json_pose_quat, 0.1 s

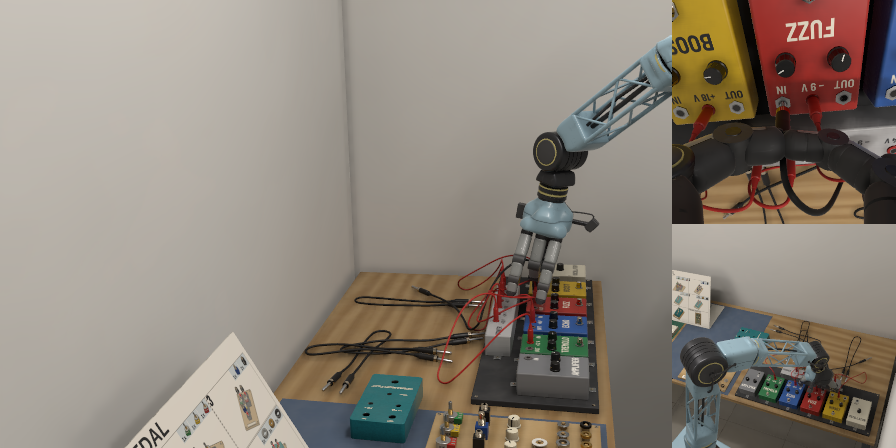R 586 -235 101, 16 0 -99, 1 100 0, 0, tips 0 -10 155, 30 95 176, 0 7 157, -30 95 176. Base. Camera 241 1500 722, 41 -87 -27, -91 -41 -5
{"arm": {"position": [0.586, -0.235, 0.101], "rotation": [0.082, 0.004, 0.997, -0.002], "gripper": 0.000, "thumb": [0.000, -0.010, 0.155], "index": [0.030, 0.095, 0.176], "middle": [0.000, 0.007, 0.157], "ring": [-0.030, 0.095, 0.176]}, "base": [0.000, 0.000, 0.000]}

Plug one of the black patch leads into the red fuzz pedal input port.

{"arm": {"position": [0.587, -0.234, 0.088], "rotation": [0.069, 0.002, 0.998, -0.001], "thumb": [0.000, 0.007, 0.144], "index": [0.030, 0.095, 0.177], "middle": [0.000, -0.020, 0.137], "ring": [-0.030, 0.095, 0.177]}}
